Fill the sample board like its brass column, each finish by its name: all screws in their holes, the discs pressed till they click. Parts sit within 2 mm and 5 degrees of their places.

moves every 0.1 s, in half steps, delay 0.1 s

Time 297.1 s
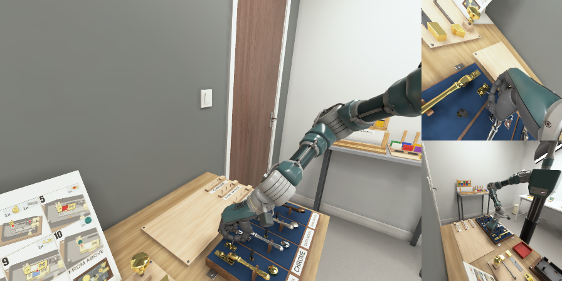C518 R517616366500600501405500532000t518538606i519551607m507544565r491541559l478541553e602532403

R499464498e503478510
R500472497500498500500e499480508
R500484497
hold
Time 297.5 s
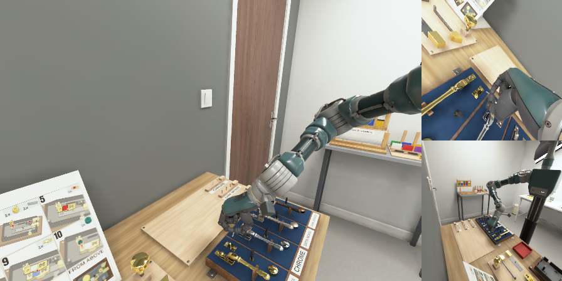C518 R517609366500600501405500531000t518538606i519551607m507544564r490541558l478541552e602529404

hold
hold
R498488507500502500500
R495478519500506500500
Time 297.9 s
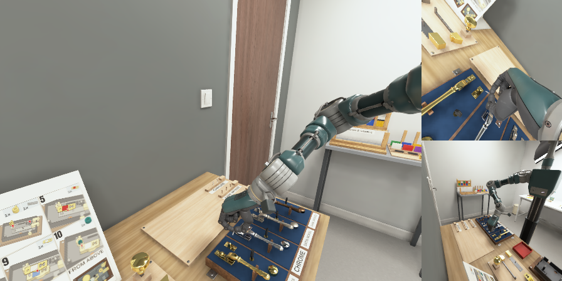C518 R517609366500600500405500531000t518538606i519551607m507544564r490541558l478541552e602528405

R492480540501510502500
R490490560500516500500
R485496580500520500500
R482500592500522500500
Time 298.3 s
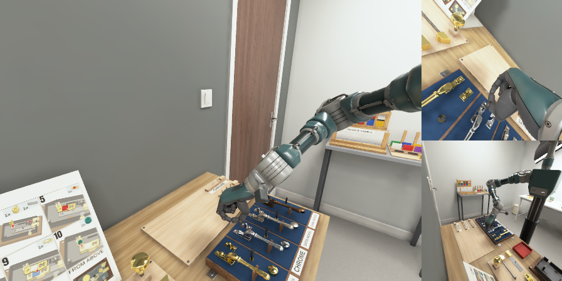C518 R515605377500600500408500540000t518538606i519551607m507544564r490541558l478541552e605525406

R480504599501524502500
R482512598501524502500e491492502
R483532584500522500500
R486550565500518500500
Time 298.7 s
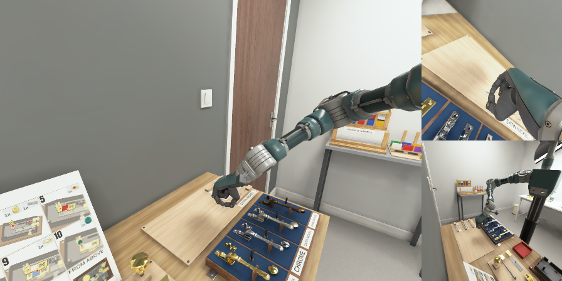C518 R511607397499600500416499555000t518538606i519551607m507544564r490541558l478541552e603524406

R492560540502512499500
R498558520
R501544504
R502530499501500502500
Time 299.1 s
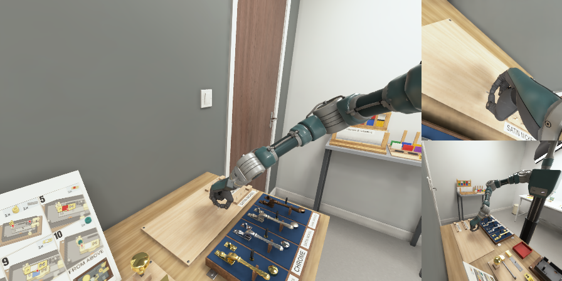C518 R509620406501600500420500561000t518538606i519551608m507544564r490541558l478541552e600530404

R500514497
hold
R500500497
hold
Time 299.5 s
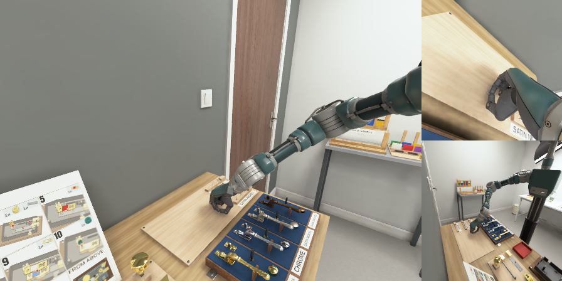C518 R509623406500600501420499561000t518538606i519551608m507544564r490541558l478541552e599531403

Rt500502499
Rt500501500i500499500
Rt500499500i500501500
Rt500498500i500502500
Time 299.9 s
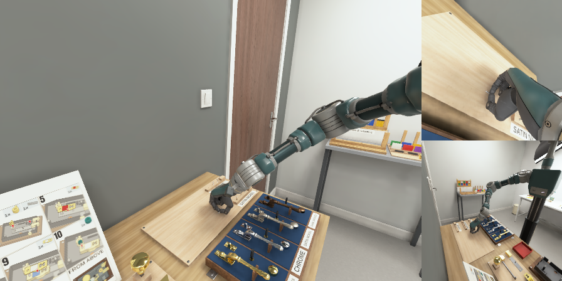C518 R509623406500600501420499561000t518538606i519551608m507544564r490541558l478541552e599531403

Rt500497500i500503500
Rt500494500i499508500m500499503r500500502l500499502
Rt500494501i499509500m500500506l501498503
Rt500497500i499507500m500500506r500499506l501499505
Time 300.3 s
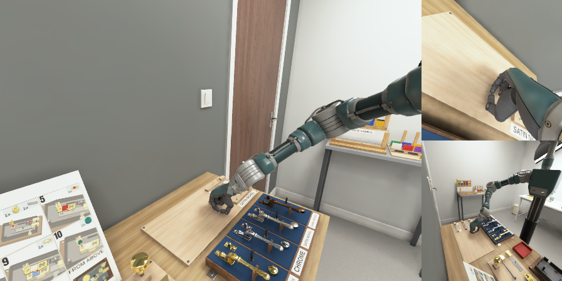C518 R509623406500600501420499561002t518534606i519557608m507544566r490541559l478540553e599531403

Rt500499500m500500506
Rr500499505l500500503
Rr500500502l500500502
Rm499500501r500500502
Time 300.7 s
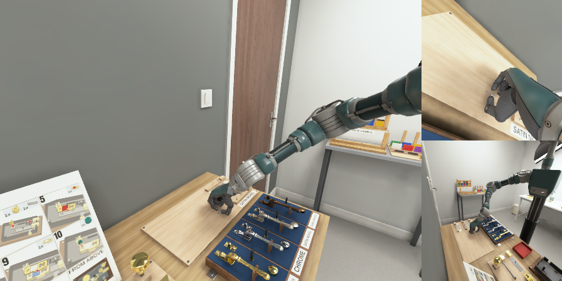C518 R509623406500600501420499561006t517532606i518562608m507544573r490540565l479539558e599531403

hold
Rm500500501
hold
R500496497
R500484497
R500472497
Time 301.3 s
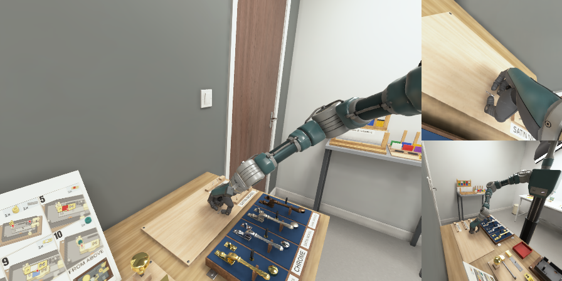C518 R509622406500600501420499561006t517532606i518562608m507544574r490540566l479539559e600531403

R502464499
R503464497e506478511
R502476496
R500490497
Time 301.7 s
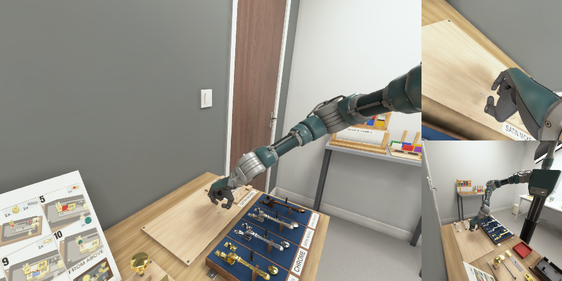C518 R510615406500600501420499561006t517532606i518562608m507544574r490540566l479539559e601527405

hold
hold
R503502500488500510500
R504504502475502520500
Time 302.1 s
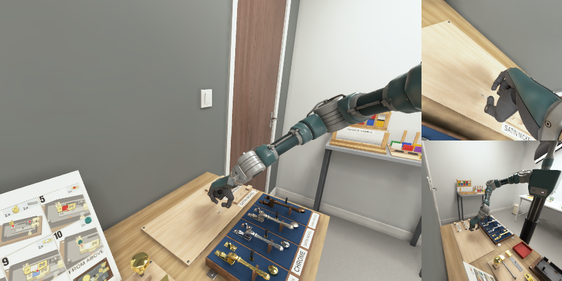C518 R509615406497600498420499560006t517532606i518562608m507544574r490540566l479539559e602527405

R508504506469502523500
R508504504469500523500
R505502503471500524500
R505504503472500523500
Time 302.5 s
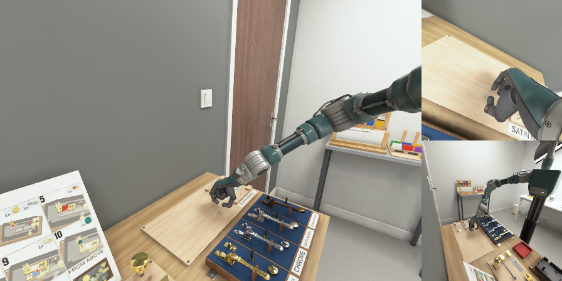C518 R510616406481595476421499561006t518532606i518562608m507544574r490540566l479539559e609527405

R504502502481500515500
R503500500
hold
hold
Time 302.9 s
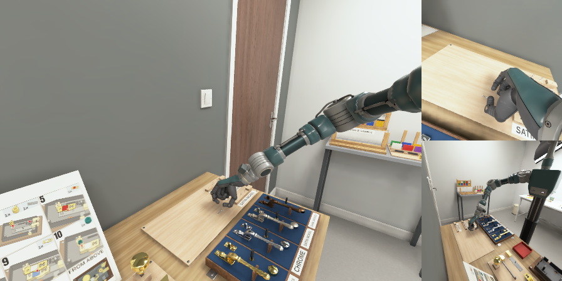C518 R510616407474591468421499561006t517532606i518562608m507544574r490540566l479539559e610526406

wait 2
R501500494
hold
R501498494
hold
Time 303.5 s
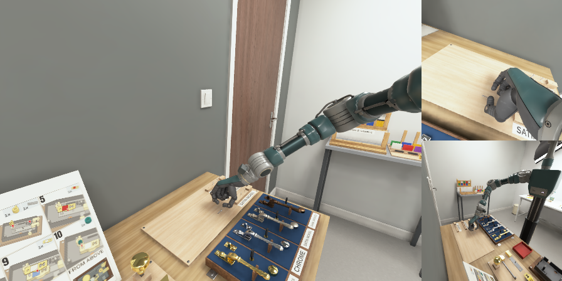C518 R510616406475591468421499561006t517532606i518562608m507544574r490540566l479539559e610527405

hold
R502514496500502500500
R502528496
R502532496500502500500
R502524496500502500500
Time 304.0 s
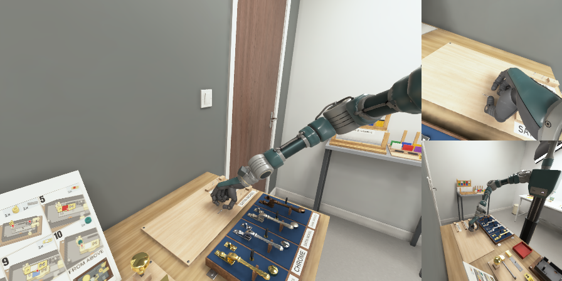C518 R510620406474591468421499562006t517532606i518562608m507544574r490540566l479539559e609530404

R502514496
hold
hold
Rt500503500i500497500
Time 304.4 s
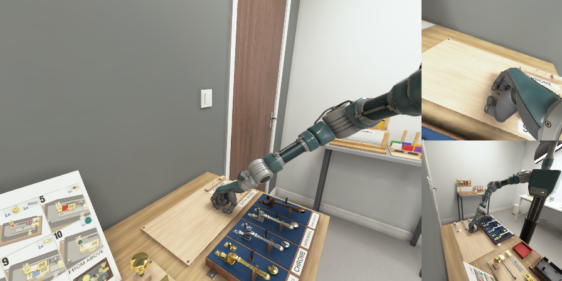C518 R510623406474591468422500563006t518532606i518562608m507544574r490540566l479539559e609531403

Rt500505500i500495500
hold
Ri501495500
Ri501495500
Rt500501500i501495500
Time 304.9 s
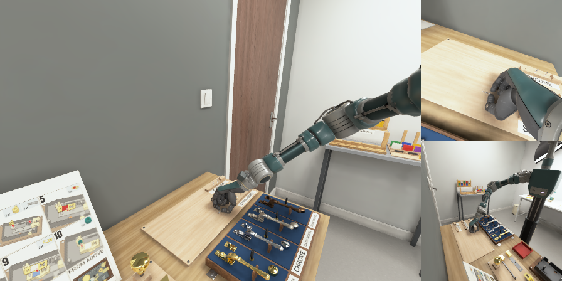C518 R510623406474591468422500562000t518536606i519557608m507544574r490540566l479539559e609531403

Rt499502500i500495500
Rt500503500
Rt500499499i500499499
Rt500500499i500498498m500500498r500500498l500500499
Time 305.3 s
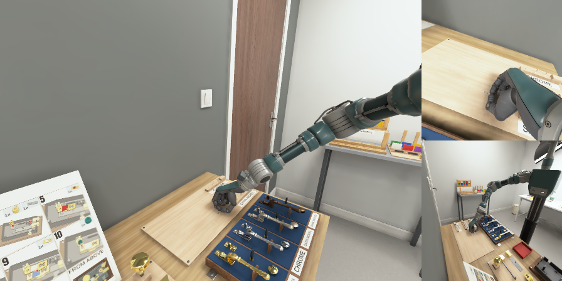C518 R510623406474591468422499562000t518537607i519553609m507544574r490540566l479539559e609531403

Rm500500497r500500497l500500497
Rt500503499i500497499m500500497
Rm500500497r500500497
Rm500500497l501501498
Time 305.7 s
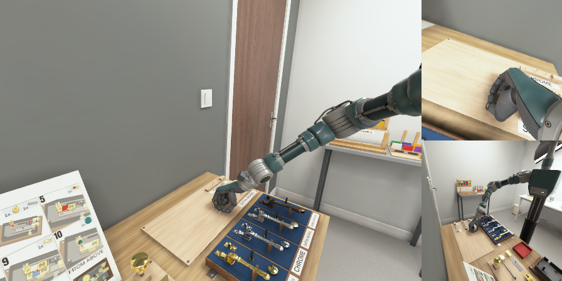C518 R510623406474591468422500562000t518537606i519552608m507544571r490540563l478539557e609531403

Rr500501498
R500498497
R500488497
R502476496
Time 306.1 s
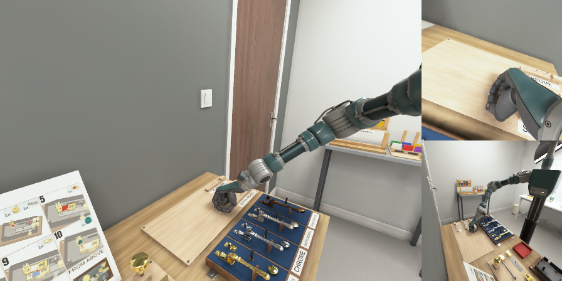C518 R510622406474591468422500562000t517537606i519552608m507544569r490541561l479540555e609531404

R502468496
R500470497
R500482497
R500492497
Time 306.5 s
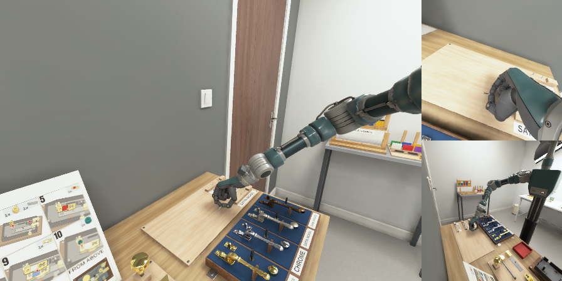C518 R510617406474591469422499562000t517537606i519552608m507544569r490541561l479540555e610528405

hold
hold
R502488499505500503500
R501478502511502507500
R502478506517502512500e529516492
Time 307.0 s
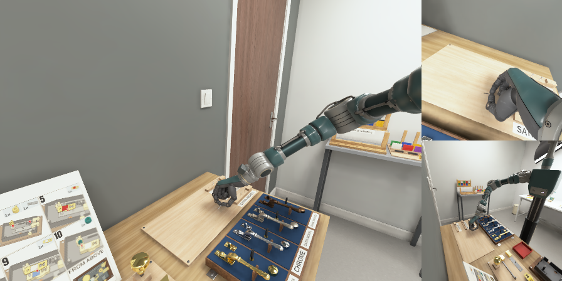C518 R510615407473592471422497563000t517537606i519552608m507544569r490541561l479540555e613529405

R500486510523502515500
R500490513527502517500
R501490514528502518500
R501488514528502518500
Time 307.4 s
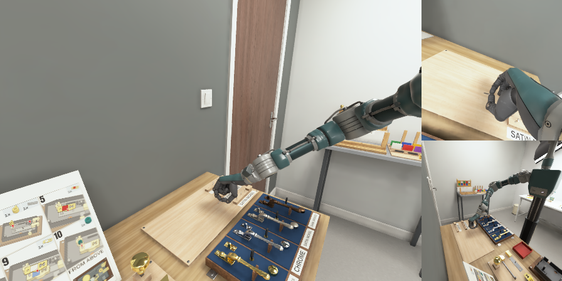C518 R509612410463592487424478562000t517537606i519552608m507544569r490541561l479540555e620536400

R501490514526502520500
R500490513526502520500
R501492514526502520500
R500492516528502521500
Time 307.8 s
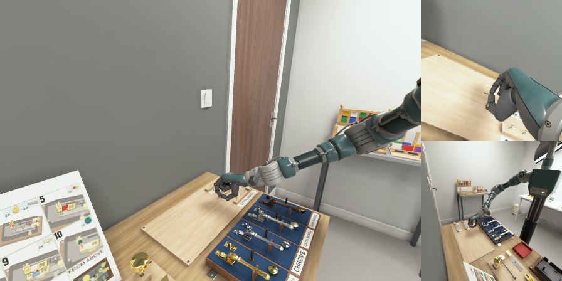C518 R509610414451587504429457556000t517537606i519552608m507544569r490541561l479540555e627548391

R501494514525502518500
R504496507516502510500e509544454
R501496502507500505500e502516480
hold
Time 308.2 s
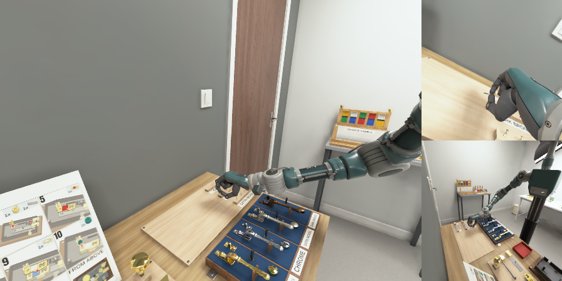C518 R509609418442580517435443550000t517537606i519552608m507544569r490541561l479540555e629557382

hold
R496486501503502495500
R491474508505504488500
R488478517509504477500
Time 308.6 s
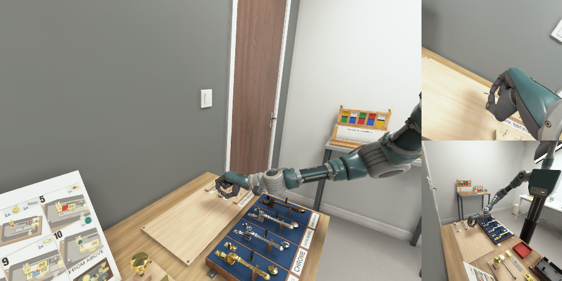C518 R509607418444581518434443549000t517537606i519552608m507544569r490541561l479540555e628552387

R488492523512506470500
R487496526513506466500
R487496526513506466500
R487496526513508466500
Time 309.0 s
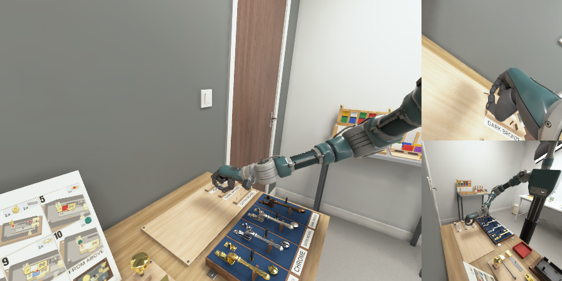C518 R506606424463589527425454548000t517537606i519552608m507544569r490541561l479540555e618542397

R486498524513508466500
R483498524513506466500
R485498525515506467500
R485498525515506467500
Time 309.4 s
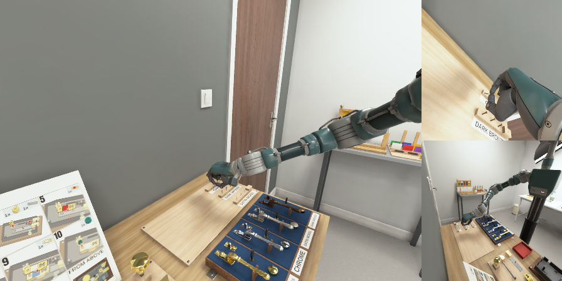C518 R504606431487592537418469549000t517537606i519552608m507544569r490541561l479540555e607539399

R485498525516506466500
R485498525516506466500
R486500524515508467500
R485500525516508469500e431494489
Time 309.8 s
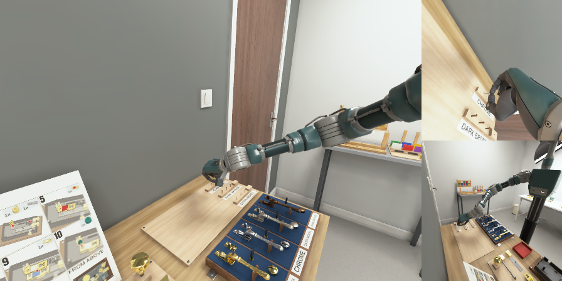C518 R502606437512588547415484550000t517537606i519552608m507544569r490541561l479540555e594539398

R485500525516506469500
R485504525516506469500
R486510521514506470500
R493520514511504478500
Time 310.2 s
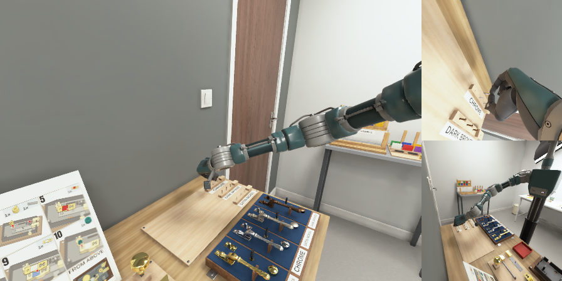C518 R500607443533577554416499554000t517537606i519552608m507544569r490541561l479540555e580539393

R498524504
R502518499t501502500i501497498
hold
hold
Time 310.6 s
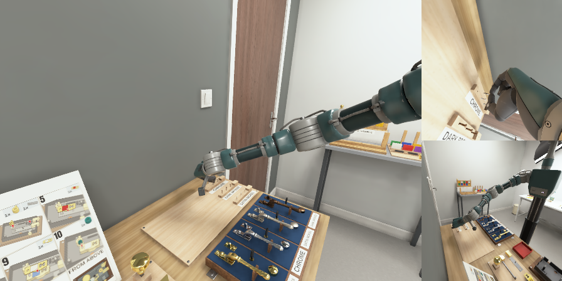C518 R499611445539573556416503555000t518538606i519552608m507544569r490541561l479540555e576540391

hold
R500506497
R500512497
R502514496
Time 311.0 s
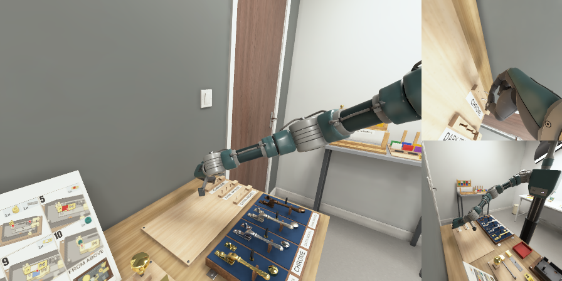C518 R499612445539573556416502555000t518538606i520551608m507544569r490541561l479540555e575541390

R502508496
R502506499
R500506497
R500506497
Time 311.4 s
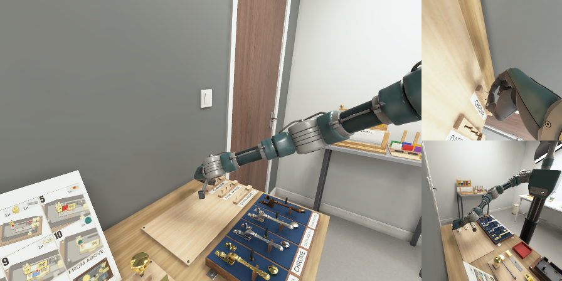C518 R499614445539573556416502555000t518538606i520551608m507544569r490541561l479540555e574542389

R502504496
R503504497
R500506497i500498499
Rt500501500i500499500
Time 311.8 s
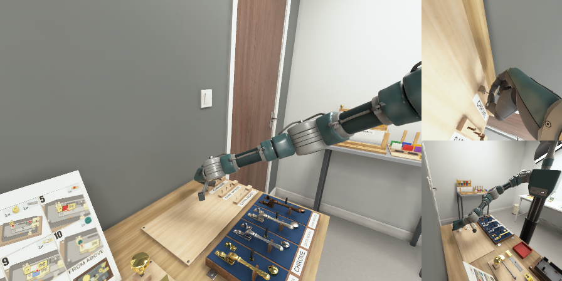C518 R499616445539573556416502555000t518538606i520551608m507544569r490541561l479540555e574542388

R500500497t500499500i500501500
Rt500498500i500502500
Rt500497500i500503500
Rt500493501i499509500m500500502r500500502l500500502
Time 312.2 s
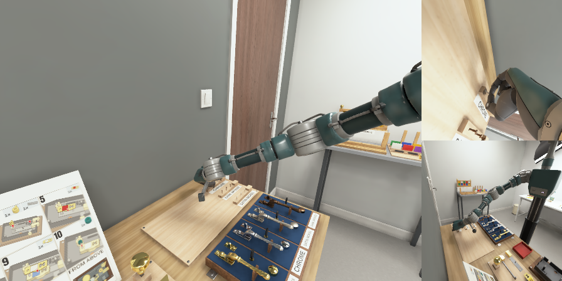C518 R499616445539573556416502555000t518536606i520552608m507544569r490541561l479540555e573542388

Rt500495500m500500504r500499503
Rt500498500i499506500m500500504r500499503
Rm500500503r500500502l500500502
Rt499501500r500500502
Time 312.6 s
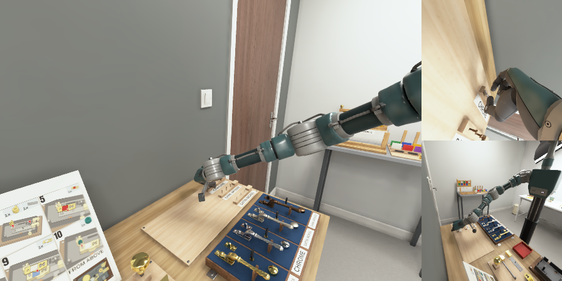C518 R499617445539573556416502555005t518532607i519561608m507544573r490540564l479540557e574542388

hold
Rm499500501l500499501
hold
R502496496
R498488491l501499501
R494478487
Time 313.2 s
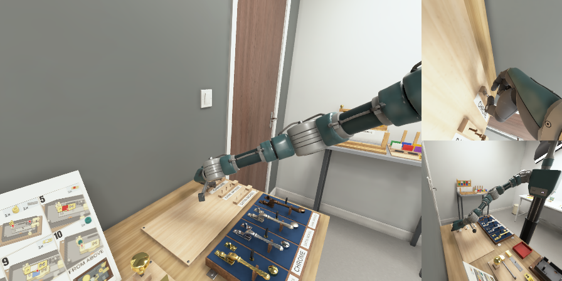C518 R499616445539573556416502555005t517532607i518561608m506543574r490540566l478539559e574542388

R494462487
R498452491
R499452496
R499462496
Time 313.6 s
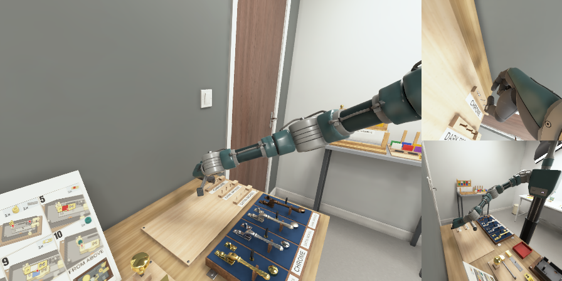C518 R498607443539573557416502555005t517532607i518561608m506543574r490540566l479539560e576539391

R501480494
R501492494
hold
hold
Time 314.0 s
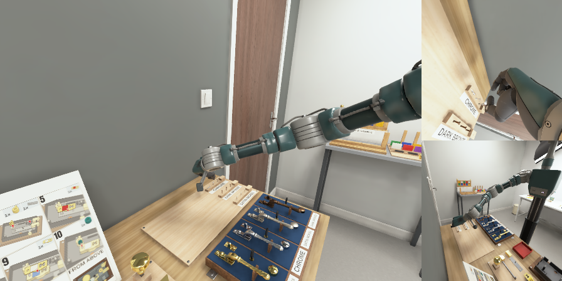C518 R497605443539573556416502555005t517532607i518561608m506543574r490540566l479539560e577539392

R502498499
hold
R502498499
R502496499
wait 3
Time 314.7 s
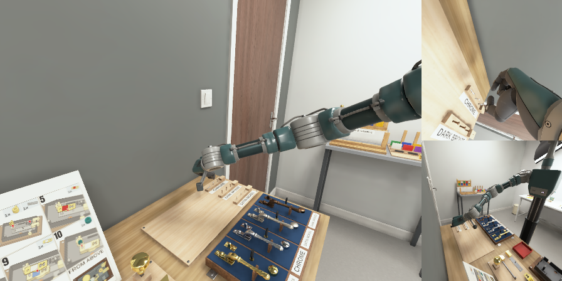C518 R497605443539573556416502555005t517532607i518561608m506543574r490540566l479539560e577539392

R503494500491500508500t500499500i499501500
R504492502480502514500
R507490505473502517500e524484519
R506494501471502518500e525484518
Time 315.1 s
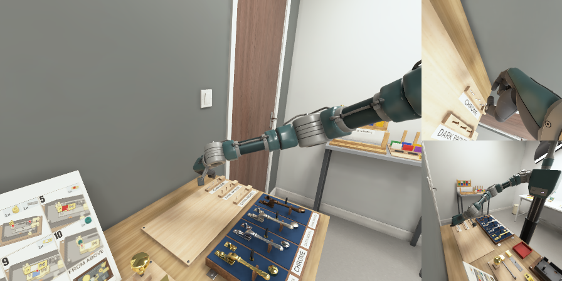C518 R498604443533582547416502555006t517532607i518562608m506543574r490540566l479539560e581537395

R504494502471502521500
R504496502469502523500
R507494505471502521500
R507496502470502520500
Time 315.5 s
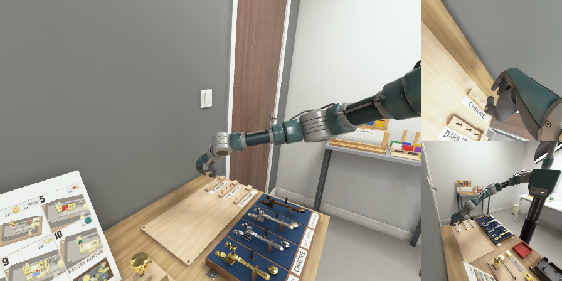C518 R498604444520594527417501556006t517532607i518562608m506543574r490540566l479539560e587535398

R505498503470502520500
R505496503471502521500
R505496503471502521500
R508498504471502521500
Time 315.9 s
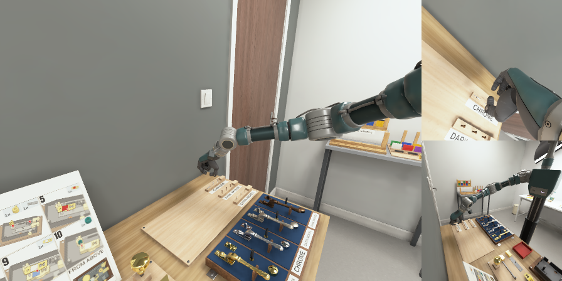C518 R498604444506600506417501556006t517532607i518562608m506543574r490540566l479539560e592535400

R508498504471502521500
R507498502471502521500
R504498502469502523500
R505500503469502523500
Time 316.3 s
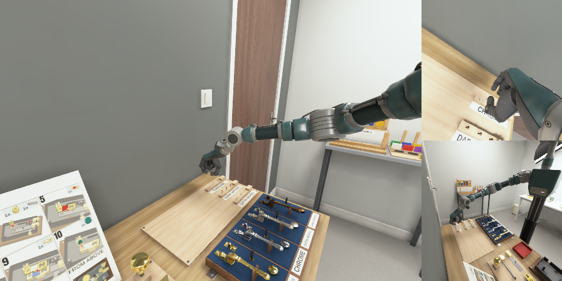C518 R499604445490598484418501557006t517532607i518562608m506543574r490540566l479539560e594536400

R507500502471502521500
R506500501474502522500
R504498499483502514500
hold
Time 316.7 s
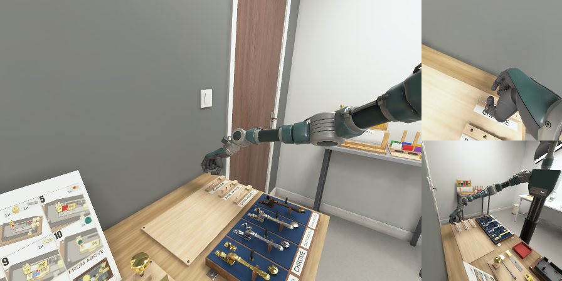C518 R499604446476591467419500558006t517532607i518562608m506543574r490540566l479539560e593539398

R501496494
hold
R502498496
R502508496e496508501
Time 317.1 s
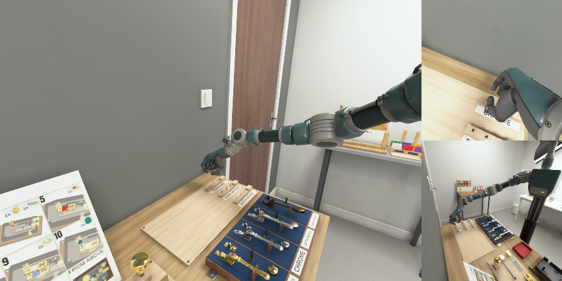C518 R499604445476591467419500558006t517532607i518562608m506543574r490540566l479539560e593539398

R502524496e496524501
R502536496e494538499
R500540497e493542498
R502534496e494538499
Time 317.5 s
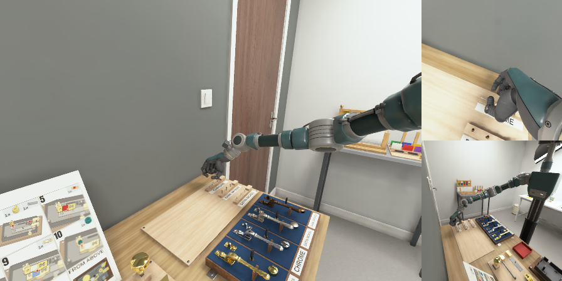C518 R499611445476591467419500558006t517532607i518562608m506543574r490540566l479539560e593545398

R502518496e494524499
hold
hold
hold
